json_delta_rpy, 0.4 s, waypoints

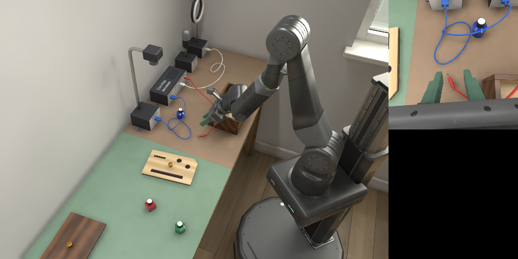R 323 -411 101, 45 -41 -80, -68 -74 0, 34. Base. Camera 756 493 1133, -26 -62 -74, -92 39 0

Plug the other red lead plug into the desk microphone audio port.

{"arm": {"position": {"x": 4.3, "y": 15.7, "z": -26.6}, "rotation": {"roll": 0.6, "pitch": 0.7, "yaw": 0.4}}, "base": {"forward": -0.1, "left": -0.1, "turn_left": 0.0}}
